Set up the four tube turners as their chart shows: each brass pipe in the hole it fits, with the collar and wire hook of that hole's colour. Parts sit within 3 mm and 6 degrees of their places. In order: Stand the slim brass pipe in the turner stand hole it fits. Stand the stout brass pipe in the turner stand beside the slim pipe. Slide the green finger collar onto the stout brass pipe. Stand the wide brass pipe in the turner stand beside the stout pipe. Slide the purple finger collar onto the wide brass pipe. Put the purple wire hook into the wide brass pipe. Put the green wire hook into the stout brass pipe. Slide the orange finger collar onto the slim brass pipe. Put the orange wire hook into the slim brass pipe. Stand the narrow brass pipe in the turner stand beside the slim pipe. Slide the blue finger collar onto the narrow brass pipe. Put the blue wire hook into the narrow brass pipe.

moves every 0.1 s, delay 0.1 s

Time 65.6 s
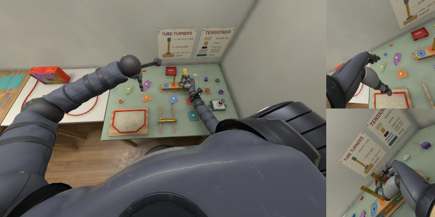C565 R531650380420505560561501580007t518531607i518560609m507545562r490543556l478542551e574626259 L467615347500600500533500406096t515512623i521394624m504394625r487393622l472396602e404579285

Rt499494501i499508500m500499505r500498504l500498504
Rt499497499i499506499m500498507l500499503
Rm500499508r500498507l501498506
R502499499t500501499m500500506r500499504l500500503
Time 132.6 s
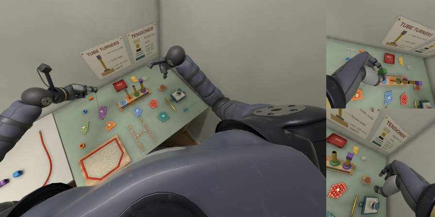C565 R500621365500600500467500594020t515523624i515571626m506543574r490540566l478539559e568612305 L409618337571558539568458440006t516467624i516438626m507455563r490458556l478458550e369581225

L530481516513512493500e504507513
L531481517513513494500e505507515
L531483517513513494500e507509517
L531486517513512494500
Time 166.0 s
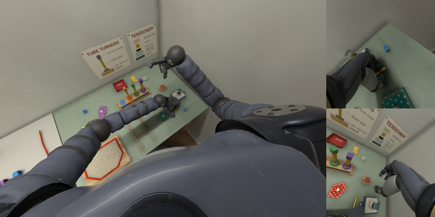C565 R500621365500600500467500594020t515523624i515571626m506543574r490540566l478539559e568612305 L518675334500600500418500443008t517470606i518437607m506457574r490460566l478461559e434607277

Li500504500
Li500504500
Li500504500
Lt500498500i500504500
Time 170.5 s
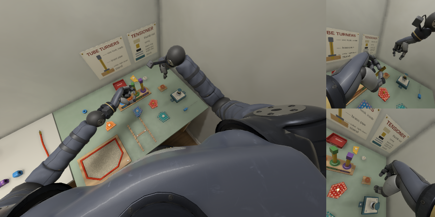C565 R500621365500600500467500594020t515523624i515571626m506543574r490540566l478539559e568612305 L462623330580550534517535408000t517464606i519444607m506456564r490458558l478459552e389609223

L472492503499489485500
L473497505499489485500
L474504507499488486500
L476510509499488486500
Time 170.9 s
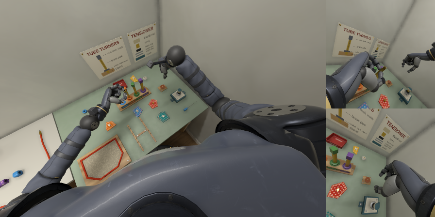C565 R500621365500600500467500594020t515523624i515571626m506543574r490540566l478539559e568612305 L450620333582533547540527412000t517464606i519444607m506456564r490458558l478459552e391610215

L477516510499488485500
L477519511499488485500
L478522512499488486500
L480521511499489487500
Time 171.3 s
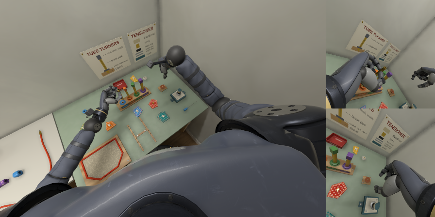C565 R500621365500600500467500594020t515523624i515571626m506543574r490540566l478539559e568612305 L439626338578516561559515421000t517464606i519444607m506456564r490458558l478459552e396614213

L483518509499491489500
L486514507500492491500
L491510505500494493500
L494507503499497496500
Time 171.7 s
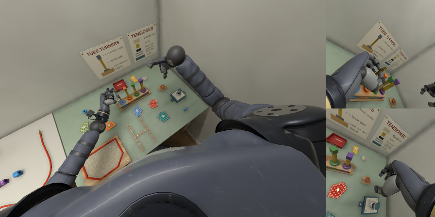C565 R500621365500600500467500594020t515523624i515571626m506543574r490540566l478539559e568612305 L432633342571504571571504429000t517464606i519444607m506456564r490458558l478459552e400617215

L497503502499498498500
hold
L501500500500500500500t501497500i501504498r500499500
hold
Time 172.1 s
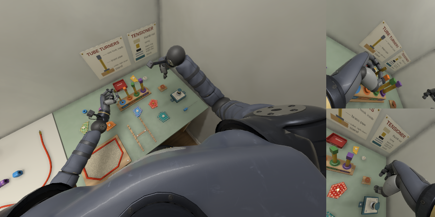C565 R500621365500600500467500594020t515523624i515571626m506543574r490540566l478539559e568612305 L431634343569503572572501431000t517464606i519444607m506456564r490458558l478459552e402618215

hold
L499502500
L499504500501500499500
L499508501501500498500
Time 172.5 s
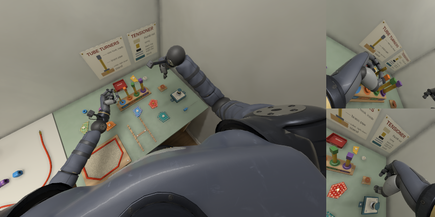C565 R500621365500600500467500594020t515523624i515571626m506543574r490540566l478539559e568612305 L431635343569503572572501431000t518464607i519444607m506456564r490458558l478459552e402618216

L499510501501500497500
L499510500
L500509500500500499500
L500508500
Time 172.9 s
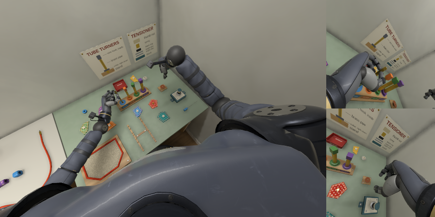C565 R500621365500600500467500594020t515523624i515571626m506543574r490540566l478539559e568612305 L430639343569499572572500431000t518464607i519444607m506456564r490458558l478459552e399616218

L500506500
L500505500
L501505500
hold
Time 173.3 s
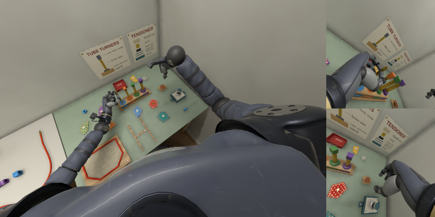C565 R500621365500600500467500594020t515523624i515571626m506543574r490540566l478539559e568612305 L430641343569499572572500431000t519464607i519444607m506456564r490458558l478459552e399616220

hold
hold
L500498499
L499495499
L499491500
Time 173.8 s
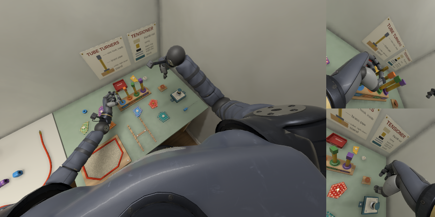C565 R500621365500600500467500594020t515523624i515571626m506543574r490540566l478539559e568612305 L431641343569500572572500431000t519464607i519444607m506456564r490458558l478459552e399616220

L500490500
L501490500
L501492500
hold
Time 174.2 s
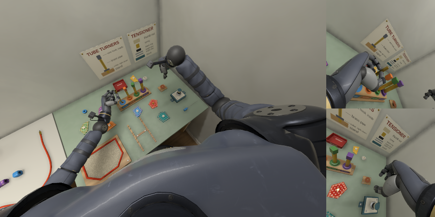C565 R500621365500600500467500594020t515523624i515571626m506543574r490540566l478539559e568612305 L431637343569500572572500431000t518464607i519444607m506456564r490458558l478459552e400616218

hold
hold
L500501500502500499500
L499503500503500498500
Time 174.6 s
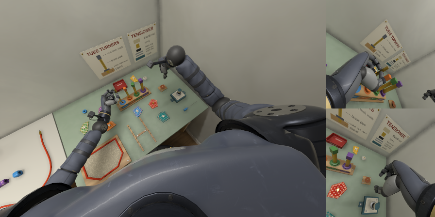C565 R500621365500600500467500594020t515523624i515571626m506543574r490540566l478539559e568612305 L431636343569499572572499431000t518464607i519444607m506456564r490458558l478459552e400617218

L499506500504500496500
L499509499505500496500
L499509500505500497500
L500508500503500498500
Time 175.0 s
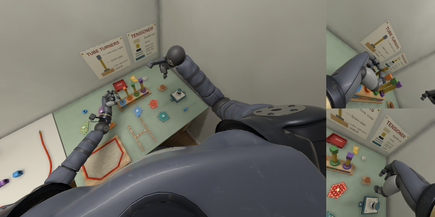C565 R500621365500600500467500594020t515523624i515571626m506543574r490540566l478539559e568612305 L430638343569492572572500431000t518464607i519444607m506456564r490458558l478459552e398615221

L501507500t499496498
L500507499
L500506499
L500506500
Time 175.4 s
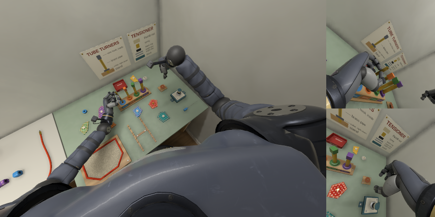C565 R500621365500600500467500594020t515523624i515571626m506543574r490540566l478539559e568612305 L430641343569488572572501431000t518464607i519444607m506456564r490458558l478459552e398616223

hold
hold
hold
hold
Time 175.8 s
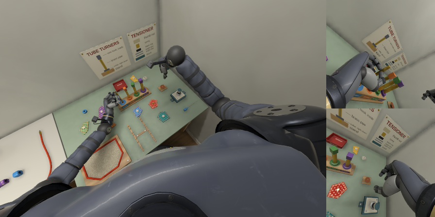C565 R500621365500600500467500594020t515523624i515571626m506543574r490540566l478539559e568612305 L430642343569489572572501431000t518464607i519444607m506456564r490458558l478459552e399616224

L500499499
L500496499500500500500
L499492500
L499490500
L500491500
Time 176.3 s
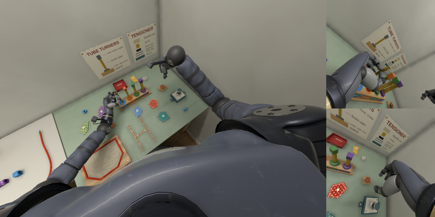C565 R500621364500600500467500594020t515523624i515571626m506543574r490540566l478539559e568612305 L430641343569489572572501431000t518464607i519444607m506456564r490458558l478459552e398616223

L501493500
hold
hold
hold
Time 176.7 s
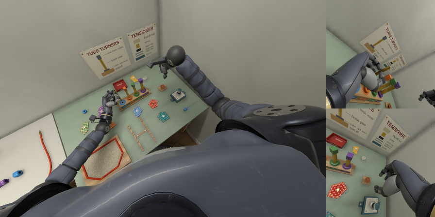C565 R500621365500600500467500594020t515523624i515571626m506543574r490540566l478539559e568612305 L430638343569489572572501431000t518464607i519444607m506456564r490458558l478459552e398615222

L500501500
L500503500498500500500
L500505499497500499500
L500507499497500499500
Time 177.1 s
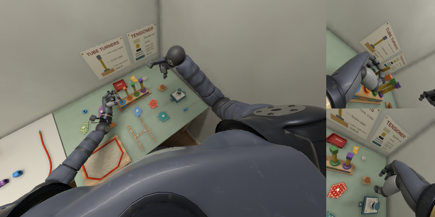C565 R500621365500600500467500594020t515523624i515571626m506543574r490540566l478539559e568612305 L430638343569489572572500431000t518464607i519444607m506456564r490458558l478459552e398616222

L500508500497500499500
L500508500
L500507500
L500506500
